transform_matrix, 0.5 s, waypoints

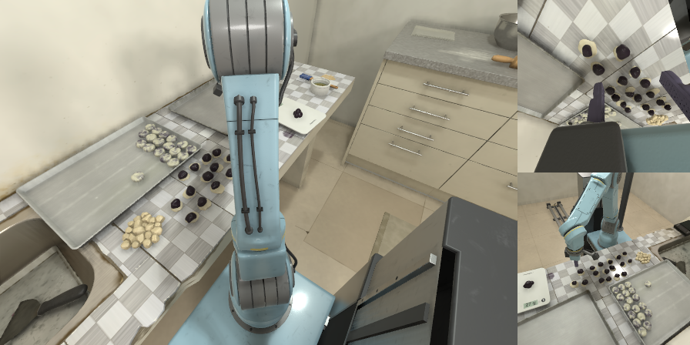R 346 -365 957, 0 1 -100, -87 50 0, 72. Camera -16 120 1356, 37 -55 -75, -83 -56 0
matrix: -0.500 -0.866 0.005 0.346 -0.866 0.500 0.006 -0.365 -0.008 -0.001 -1.000 0.957; gripper: 0.072

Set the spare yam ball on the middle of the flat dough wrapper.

done
